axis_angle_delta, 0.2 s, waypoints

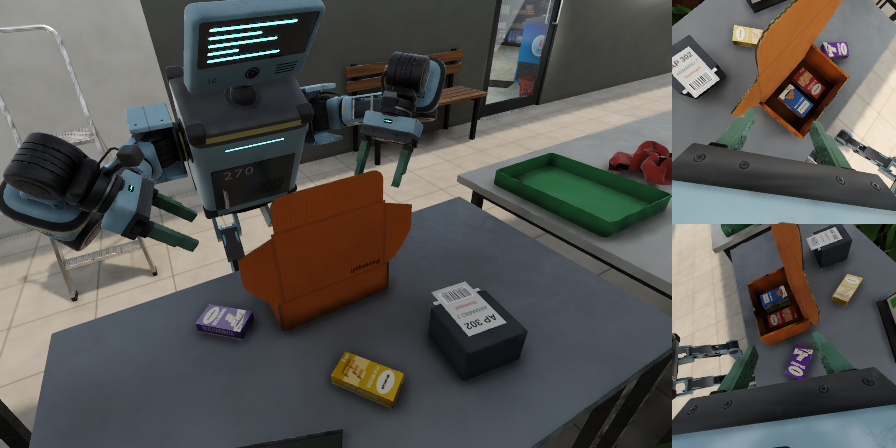R 600 -233 243, 6 72 -70, 99 -15 -7, 76. L 604 139 244, 21 -47 -86, -88 -47 4, 76. Base. Camera 1186 -231 572, -76 35 -54, 45 89 -6

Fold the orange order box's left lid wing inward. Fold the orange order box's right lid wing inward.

right position: 2.7 0.3 -0.4; rotation: -0.78 -0.35 0.52 4.8
left position: 1.9 2.6 0.5; rotation: -0.10 -0.07 -0.99 9.1
base: 0.0 0.0 0.0
